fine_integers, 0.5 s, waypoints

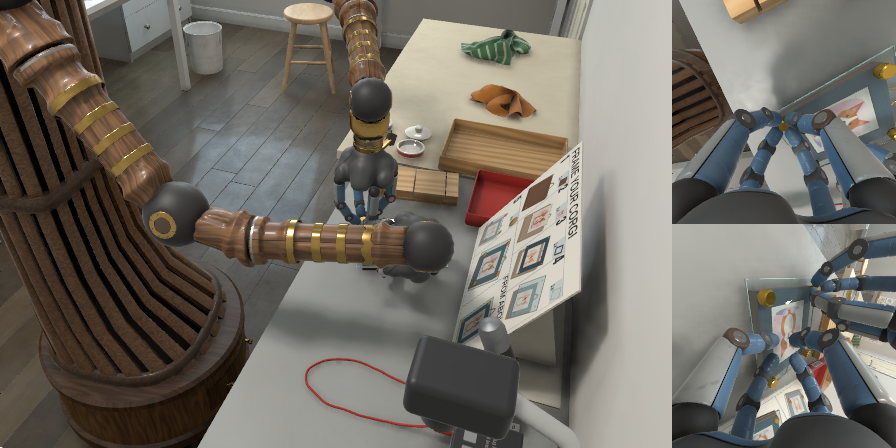R 750 -138 51, -15 73 -67, 59 61 54, 28, tips 0 -23 179, 24 0 179, 0 24 179, -24 0 179. L 654 -48 44, 0 0 -100, 90 43 0, 12, tips 0 16 179, 17 0 179, 0 -16 179, -16 0 179. Base. Camera 772 -1022 822, -14 76 -63, 98 20 2
74970,-13792,5071,-7206,-24612,-10148,2762,0,-2305,17882,2383,-30,17878,43,2417,17899,-2379,-15,17912,65365,-4824,4355,16808,26503,11,1241,0,1586,17943,1691,-27,17885,-36,-1615,17943,-1551,-10,17891,0,0,0

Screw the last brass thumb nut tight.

74757,-13615,4058,-7294,-24550,-10042,3518,0,-3041,18251,2391,-34,17875,-55,2454,17928,-4377,-1021,18410,65305,-4658,4347,27214,15651,120,0,0,596,17509,516,180,17273,304,-264,17230,-314,-192,17184,-3,36,1
